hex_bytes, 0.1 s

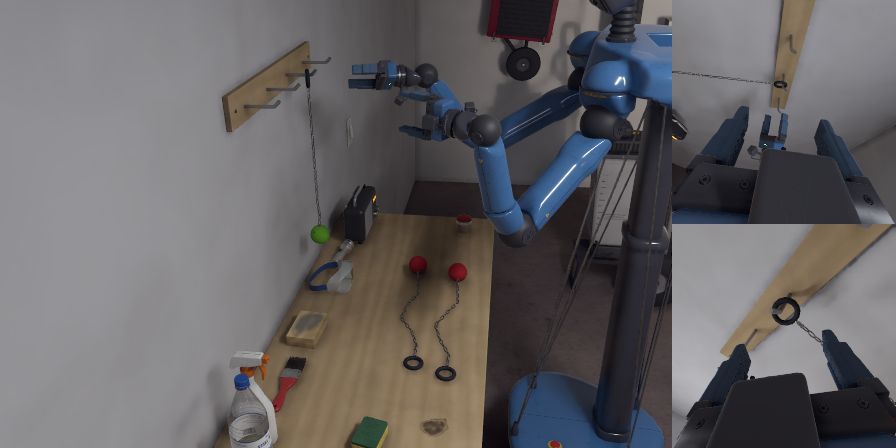R 29 447 1901, -99 -7 -11, -13 61 78, 88. L 152 458 1542, -74 -5 67, 6 -100 -1, 80. Camera 1180, -3 44 90, 100 6 0

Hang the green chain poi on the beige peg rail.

done
